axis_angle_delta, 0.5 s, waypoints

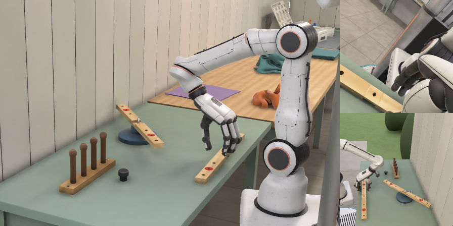R 274 -158 857, 1 0 -100, -97 25 -1, 47, tips 21 32 177, 30 101 178, 6 100 178, -18 101 173, -39 104 155. Camera 226 1677 1548, 11 -95 -30, -99 -13 4

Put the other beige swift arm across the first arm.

position: -0.7 0.0 -4.0; gripper: 4.7; thumb: 0.0 -0.1 0.0; middle: 0.0 -0.1 0.0; little: 0.0 0.0 0.0
